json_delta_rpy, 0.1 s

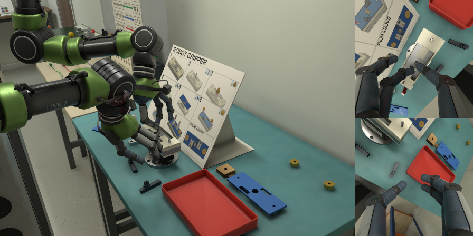R 232 -129 132, 49 -1 -87, 68 -62 39, 29, tips 0 -24 145, 12 23 147, -12 23 147. L 314 38 130, 23 -2 -97, -81 -55 -18, 17, tips 0 12 145, 12 -40 147, -12 -4 144. Base. Camera 88 -821 584, 28 85 -45, 93 -35 -7

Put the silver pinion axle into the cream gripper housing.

{"left": {"position": {"x": 0.4, "y": 0.4, "z": -0.6}, "rotation": {"roll": -0.3, "pitch": 0.4, "yaw": 0.0}, "grip": 0.02}}
